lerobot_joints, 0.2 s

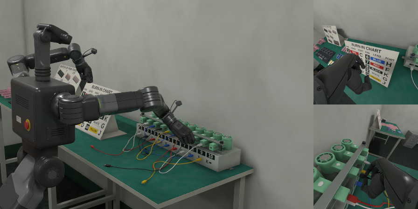R joints 95 13 -120 61 -116 83 -25, 658 -207 101, 44 -3 -90, -1 -100 3, 2, tips 17 34 106, 18 57 108, 7 45 64, -10 43 56, -22 42 51. L joints 137 75 -117 106 -103 83 -96, 473 427 321, 14 -26 -96, -65 -75 10, 13, tips 17 -27 107, 17 -67 108, 7 -43 74, -10 -40 66, -22 -40 59. Torso joints 297. Base. Camera -662 -1568 776, 61 75 -25, 78 -63 1
{"right_j1.pos": 95.2, "right_j2.pos": 12.6, "right_j3.pos": -120.1, "right_j4.pos": 61.1, "right_j5.pos": -116.1, "right_j6.pos": 83.4, "right_j7.pos": -24.7, "right_grip.pos": 2, "right_thumb_x.pos": 17.4, "right_thumb_y.pos": 34.1, "right_thumb_z.pos": 106.0, "right_index_x.pos": 18.4, "right_index_y.pos": 57.1, "right_index_z.pos": 108.1, "right_middle_x.pos": 6.5, "right_middle_y.pos": 45.3, "right_middle_z.pos": 63.7, "right_ring_x.pos": -9.9, "right_ring_y.pos": 42.7, "right_ring_z.pos": 56.3, "right_little_x.pos": -22.1, "right_little_y.pos": 41.6, "right_little_z.pos": 51.1, "left_j1.pos": 137.3, "left_j2.pos": 74.9, "left_j3.pos": -117.4, "left_j4.pos": 105.6, "left_j5.pos": -102.9, "left_j6.pos": 82.7, "left_j7.pos": -96.5, "left_grip.pos": 14, "left_thumb_x.pos": 16.8, "left_thumb_y.pos": -26.9, "left_thumb_z.pos": 106.6, "left_index_x.pos": 17.1, "left_index_y.pos": -67.5, "left_index_z.pos": 107.9, "left_middle_x.pos": 6.5, "left_middle_y.pos": -43.2, "left_middle_z.pos": 74.3, "left_ring_x.pos": -9.9, "left_ring_y.pos": -40.1, "left_ring_z.pos": 65.9, "left_little_x.pos": -21.6, "left_little_y.pos": -39.6, "left_little_z.pos": 59.1, "t1.pos": 296.8, "forward.pos": 0.0, "left.pos": 0.0, "turn_left.pos": 0.0}

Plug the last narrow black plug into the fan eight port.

{"right_j1.pos": 95.1, "right_j2.pos": 12.4, "right_j3.pos": -120.0, "right_j4.pos": 60.6, "right_j5.pos": -116.1, "right_j6.pos": 83.3, "right_j7.pos": -25.0, "right_grip.pos": 0, "right_thumb_x.pos": 19.4, "right_thumb_y.pos": 49.1, "right_thumb_z.pos": 98.0, "right_index_x.pos": 21.4, "right_index_y.pos": 42.2, "right_index_z.pos": 98.1, "right_middle_x.pos": 6.6, "right_middle_y.pos": 45.5, "right_middle_z.pos": 63.6, "right_ring_x.pos": -10.6, "right_ring_y.pos": 42.8, "right_ring_z.pos": 56.4, "right_little_x.pos": -21.6, "right_little_y.pos": 40.9, "right_little_z.pos": 51.6, "left_j1.pos": 137.3, "left_j2.pos": 74.9, "left_j3.pos": -117.4, "left_j4.pos": 105.5, "left_j5.pos": -102.9, "left_j6.pos": 82.7, "left_j7.pos": -96.5, "left_grip.pos": 14, "left_thumb_x.pos": 16.4, "left_thumb_y.pos": -26.9, "left_thumb_z.pos": 106.5, "left_index_x.pos": 16.9, "left_index_y.pos": -67.4, "left_index_z.pos": 107.8, "left_middle_x.pos": 6.5, "left_middle_y.pos": -43.5, "left_middle_z.pos": 73.9, "left_ring_x.pos": -10.0, "left_ring_y.pos": -40.0, "left_ring_z.pos": 65.7, "left_little_x.pos": -21.3, "left_little_y.pos": -39.5, "left_little_z.pos": 58.8, "t1.pos": 296.8, "forward.pos": 0.0, "left.pos": 0.1, "turn_left.pos": 0.0}
